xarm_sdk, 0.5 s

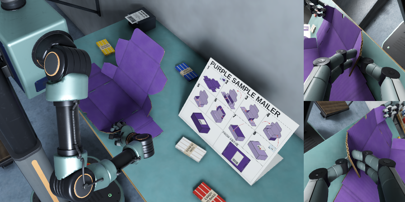R 209 -181 43, 1 84 -54, 56 45 70, 0, tips 0 -8 144, 12 3 144, -12 10 148. L 212 154 43, -1 -84 -54, -55 46 -70, 0, tips 0 8 144, 12 -3 144, -12 -9 148. Base. Camera -157 -872 1150, 41 50 -77, 77 -63 0
right.set_servo_cartesian([208.9, -180.8, 42.6, 127.9, -27.8, 159.6])
right.set_gripper_position(0)
right.move_thumb(0.0, -8.1, 144.4)
right.move_index(11.5, 2.7, 144.4)
right.move_middle(-11.5, 9.6, 148.2)
left.set_servo_cartesian([211.7, 153.7, 42.9, -127.7, -27.8, -160.9])
left.set_gripper_position(0)
left.move_thumb(0.0, 8.3, 144.4)
left.move_index(11.5, -2.6, 144.3)
left.move_middle(-11.5, -9.3, 148.2)
base.move(0.0, 0.0, 0.0)

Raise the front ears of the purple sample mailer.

right.set_servo_cartesian([229.8, -185.7, 44.6, 159.9, -55.8, 113.7])
right.move_thumb(0.0, 18.1, 127.5)
right.move_index(11.5, -10.6, 137.2)
right.move_middle(-11.5, -21.0, 129.6)
left.set_servo_cartesian([232.0, 158.6, 44.4, -160.5, -55.5, -113.9])
left.move_thumb(0.0, -17.7, 128.3)
left.move_index(11.5, 10.8, 138.0)
left.move_middle(-11.5, 21.7, 129.6)
base.move(0.2, 0.0, 0.0)
